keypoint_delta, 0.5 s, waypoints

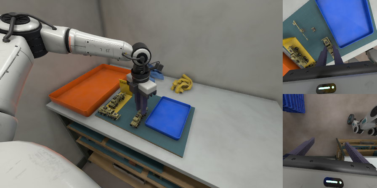R 560 222 -331, 0 100 0, -84 0 55, 128. L -2 400 384, 0 100 0, 64 0 -77, 23. Base. Head 33 39. Camera 466, 0 63 78, 100 0 0

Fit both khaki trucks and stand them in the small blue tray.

R500500500 L502482520501500502497500499 B500500500
